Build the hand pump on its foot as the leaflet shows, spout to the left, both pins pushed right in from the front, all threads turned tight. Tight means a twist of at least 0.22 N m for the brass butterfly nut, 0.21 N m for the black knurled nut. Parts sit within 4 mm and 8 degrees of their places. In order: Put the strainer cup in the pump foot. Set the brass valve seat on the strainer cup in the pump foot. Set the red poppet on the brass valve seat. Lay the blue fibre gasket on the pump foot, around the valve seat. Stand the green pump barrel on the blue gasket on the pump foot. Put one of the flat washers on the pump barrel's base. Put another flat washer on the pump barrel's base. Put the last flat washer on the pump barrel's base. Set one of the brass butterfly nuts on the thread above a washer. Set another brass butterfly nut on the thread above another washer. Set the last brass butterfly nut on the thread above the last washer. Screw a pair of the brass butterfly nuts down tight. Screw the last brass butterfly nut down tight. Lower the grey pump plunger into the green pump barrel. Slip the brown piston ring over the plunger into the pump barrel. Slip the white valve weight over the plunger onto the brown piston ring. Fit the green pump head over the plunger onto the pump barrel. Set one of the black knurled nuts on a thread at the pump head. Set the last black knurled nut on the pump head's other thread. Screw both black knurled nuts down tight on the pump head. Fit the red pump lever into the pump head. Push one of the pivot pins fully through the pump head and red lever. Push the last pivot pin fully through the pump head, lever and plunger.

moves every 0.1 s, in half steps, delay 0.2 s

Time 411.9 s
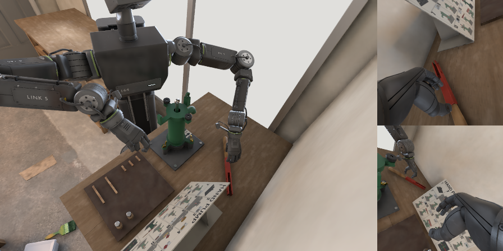C551 R465630333500600500593500463038t512514605i520565605m505565605r492534555l482533550e368576337 L560695365502600509497491600040t513487604i518434605m504434605r490433602l477432592e571620451

L497500482497548501500
L497500485497546501500
L500500484496546502500
L501500487496546502500
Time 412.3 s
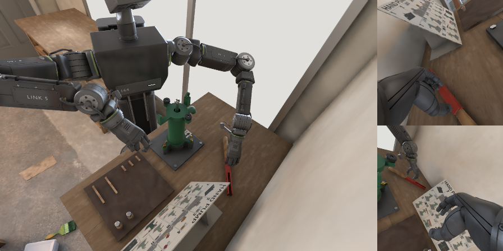C551 R464630333500600500593500463038t512514605i520565605m505565605r492534555l482533550e368576337 L560695361505600508527491596040t513487604i518434605m504434605r490433602l477432592e571621448

L501502487497546505500
L500502488497548505500e498512464
L502502489499548506500
L501502491497548505500
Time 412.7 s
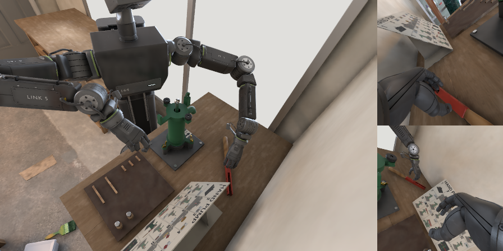C551 R464630333500600500593500463038t512514605i520565605m505565605r492534555l482533550e368576337 L560695358505600505548493587040t513487604i518434605m504434605r490433602l477432592e571623444

L500502493499546506500
L501502494499546506500
L501504494500546504500
L502506497500546504500
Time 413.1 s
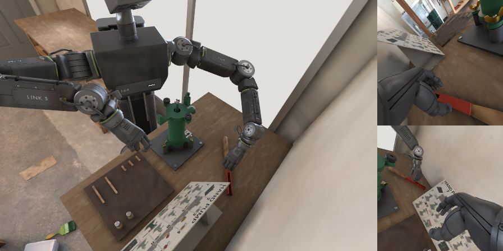C551 R465630333500600500593500463038t512514605i520565605m505565605r492534555l482533550e368576337 L561696356502600503573497568040t513487604i518434605m504434605r490433602l477432592e570625438

L501506498501546503500
L503506499501546503500
L502506501499546502500
L503506502499546502500
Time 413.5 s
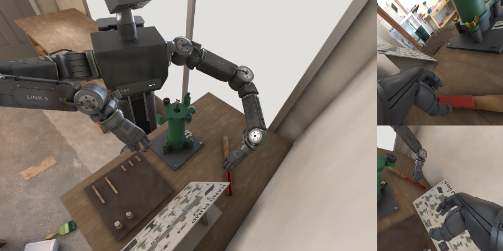C551 R465630333500600500593500463038t512514605i520565605m505565605r492534555l482533550e368576337 L561697355500600502587499550040t513487604i518434605m504434605r490433602l477432592e568629430

L501506503497546501500e488502449
L501508503497546501500e488492449
L499510502498544499500e488488449
L499512502498538499500e488490454
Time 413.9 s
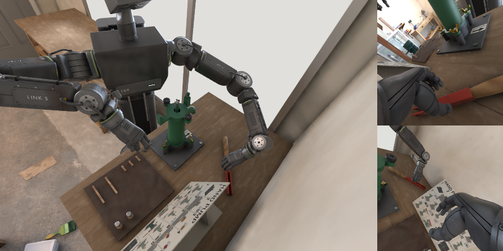C551 R464630333500600500593500463038t512514605i520565605m505565605r492534555l482533550e368576337 L562698355499600502597500525040t513487604i518434605m504434605r490433602l477432592e566631423

L497512501498532499500e487488462
L499508502498520499500
hold
hold
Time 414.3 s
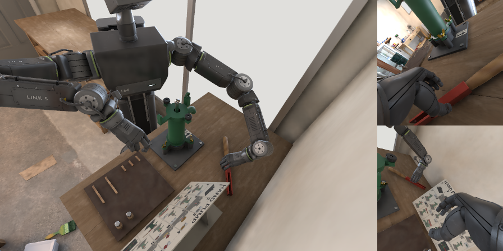C551 R464630333500600500593500463038t512514605i520565605m505565605r492534555l482533550e368576337 L562701355499600500600501498040t513487604i518434605m504434605r490433602l477432592e564629416

hold
L499500502
L500512500
L503526499498500499500e490506478
L503534499e487508474
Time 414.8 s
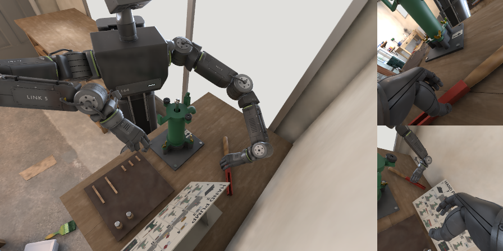C551 R464630333500600500593500463038t512514605i520565605m505565605r492534555l482533550e368576337 L562701355500600500600500494040t513487604i518434605m504434605r490433602l477432592e564628414

L503532499e486508476
L500522500
hold
hold
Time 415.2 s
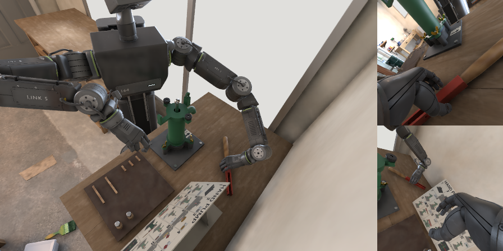C551 R464630333500600500593500463038t512514605i520565605m505565605r492534555l482533550e368576337 L563706355500600500600500493040t513487604i518434605m504434605r490433602l477432592e562629411

hold
hold
Lt500494500i500506500m500505500r500506500l500505500
Lt500489500i500511500m500511500r500511500l500511500
Lt500488500i500512500m500512500r500512500l500511500
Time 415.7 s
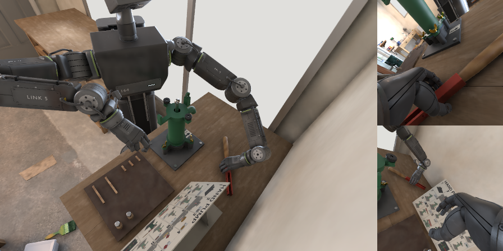C551 R464630333500600500593500463038t512514605i520565605m505565605r492534555l482533550e368576337 L563708355500600499600500494040t513487604i518434605m504434605r490433602l477432592e562630411

Lt500489500i500511500m500512500r500512500l500511500
Lt500496500i500501500m500502500r500506500l500505500
Lt501495498i500504499m500502499r500502499l500505500
Lt502478491i499511495m500504497r500504498
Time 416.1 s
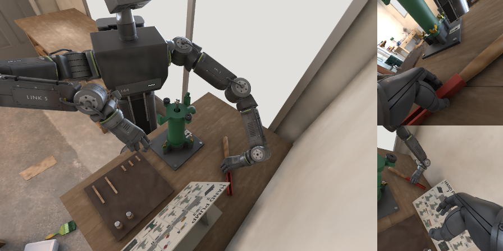C551 R464630333500600500593500463038t512514605i520565605m505565605r492534555l482533550e368576337 L563708355500600499600500494018t512477605i518446606m504446606r490446603l477446592e562630411

Lt504465482i499520492m500509496r500506498
Lt505462479i499521491m500511495l501504499
Li499522491r501506498
Lm501511496
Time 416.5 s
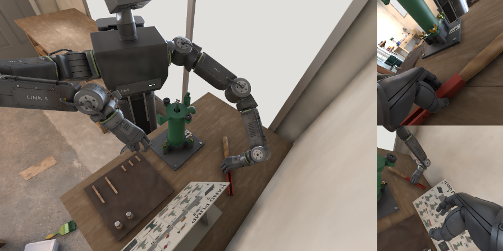C551 R464630333500600500593500463038t512514605i520565605m505565605r492534555l482533550e368576337 L563708355500600499600500493016t513475604i517447605m503446605r489447602l476447592e562630411

Lr501507498
Lt504463479r500505498
hold
Lt503464481m500509496
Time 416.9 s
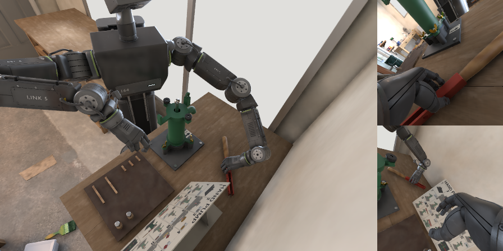C551 R464630333500600500593500463038t512514605i520565605m505565605r492534555l482533550e368576337 L563708354500600499600500493015t514475604i525447605m504447605r490448602l477448592e562630411

hold
R496494495501506498500t500494500i500506500m500505500 L499486502t502466483i492520491m500508497r501504499
R492482482503518495500m500506500 L499466502
R488468468507530492500 L498436499500496500500t502467484m500507497l501502499e520456514
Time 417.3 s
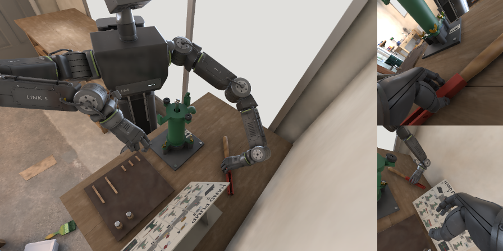C551 R464630333500600500593500463038t512514605i520565605m505565605r492534555l482533550e368576337 L563708355500600499600500494015t514476604i525448605m504448605r489448602l478448592e562630411

R484458460509538489500 L496406495500488500500e528438523
R482454455510542487500 L492382493500480500500t504467485m500505498e531432534
R481454452510544487500 L491368492500474500500l500501500e530434540
R482454451510544487500 L492362491500472500500t504468486e524438542
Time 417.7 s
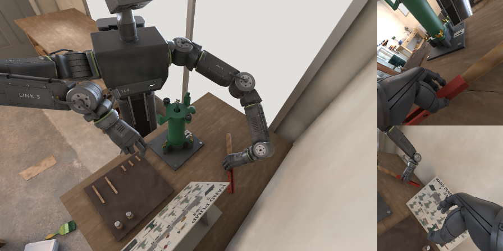C551 R464626328504600503587498451049t512509605i520570605m505570605r492534555l482533550e365575339 L563700354500600499600500496016t513478604i526450604m504448605r490447602l479448591e565624413

R482452451510546487500 L493360489500470500500e520442537
R482454451510546487500 L491360488502470501500e514444531
R481454452510546487500 L491360488500468500500e512446532
R481452452510546487500 L491360488500468500500e507448525
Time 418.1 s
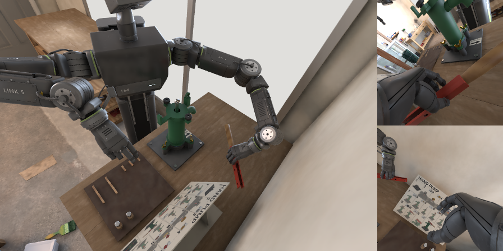C551 R461617319514599508569496428049t512508605i520570605m505571605r492534555l482533550e363575341 L562676352501600499599499514016t513478605i526450604m504448605r490447602l479447592e569613421

R481454452510546487500 L491360488500468500500e505454519
R483454453510544487500 L487362486500468500500e502454513
R483454453510544487500 L482364483500466500500e499454509
R482454455509544489500 L474368478500462500500t505468485l501501499e497452505
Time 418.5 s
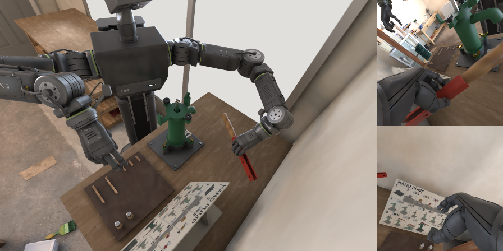C551 R459610312522597509550496413049t512508605i520570605m505571605r492534555l482533550e362573342 L561656350501600500596499529016t513478605i526450604m504448605r490447602l479447592e571604427

R483458458509542489500 L463376472500458500500e495452497
R486468469505532491500 L451388465499456502500e492454493
R492480482503518495500 L441402462499454502500t506466484i491518491l500499500
L434420458500454500500
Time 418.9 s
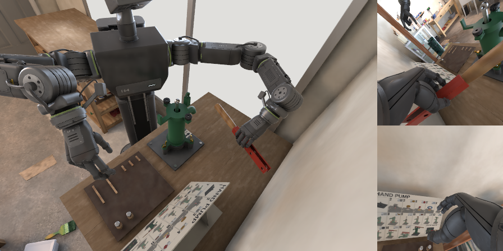C551 R456602303532595507524500403049t512508605i520570605m505571605r492534555l482533550e363570343 L556632345501600500585499552016t514478605i526450604m504448605r490447602l479447591e571597429

L427434454500454500500
R496498502 L421448452500454500500t506464482i502515495m500508497r501504498l498499500
L415458451499454502500t503463479i504518493m500509496r500503499
L412470449499454502500t499465480i504521492l498500500
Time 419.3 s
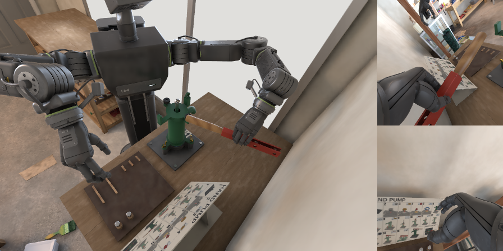C551 R456601301533594507519500402049t512508605i520570605m505571605r492534555l482533550e364569343 L547621339501600500571499570015t518475604i513447605m504448605r490451601l479446591e569590426

L408478447497454501500t496470483i503525490
L407486444498454499500t493472484i501527489
L406490443498452499500t492473485
L403494444500452500500t491473486i499526489m501508496l500501500e449450432
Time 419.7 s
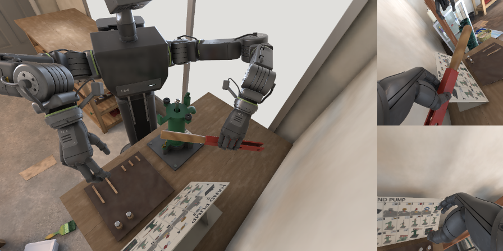C551 R456601301533594506519500402049t512508605i520570605m505571605r492534555l482533550e364569343 L533615330500600501550499587012t523470603i516443606m503448605r490453601l477446591e566584420

L403496444499452502500i497524490e441448427
L403496444497454501500t495470485i498521491r501505498e431450423
L403496444497454501500t498468484i503519493m500509496e421454420
L406494446498456499500t498466482i503521492m500509496l500501500e416460422
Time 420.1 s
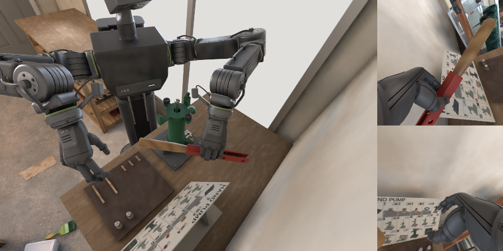C551 R456601301533594506519500402049t512508605i520570605m505571605r492534555l482533550e364569343 L517615320500600501525499597015t515474604i513446605m504447605r490449602l477447591e558576409

L413496450500458500500i501522491e413466427
L434494462498466499500i502521492
L461496480t499466482m501510496l500501500
hold
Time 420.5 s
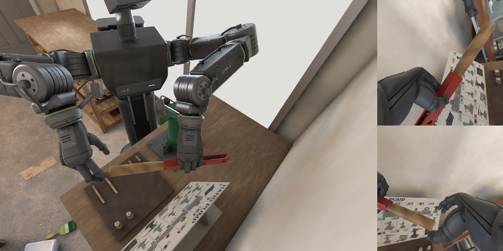C551 R456601301533594506519500402049t512508605i520570605m505571605r492534555l482533550e364569343 L500615310500600501497499600015t514474604i513446605m503447605r490450602l477448591e545569396

Lt498467483i500521491
hold
Lt499469485i497520492m501510496
Li495518492m501509496r500508497
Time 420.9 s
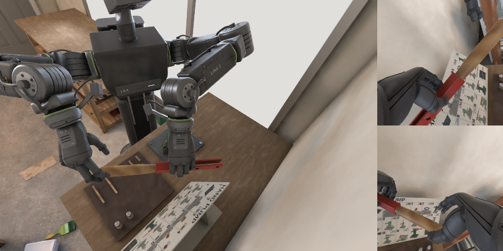C551 R456601301534594506519500402049t512508605i520570605m505571605r492534555l482533550e364569343 L497615308500600500491500600016t512475604i521447606m503447605r490447602l477448591e540567393

Lt504468486i496516493r500509496
R500498504 Lt505469486i500515494
R501498505 L501494505t506468486
hold
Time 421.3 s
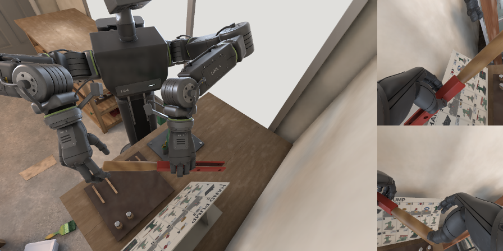C551 R455601301534594506519500402049t512508605i520570605m505571605r492534555l482533550e364569343 L497615308500600500491500600016t508476604i518448605m504447605r490447602l477448591e540567393

hold
Lt505467485i498516494r501507497
hold
R500498504
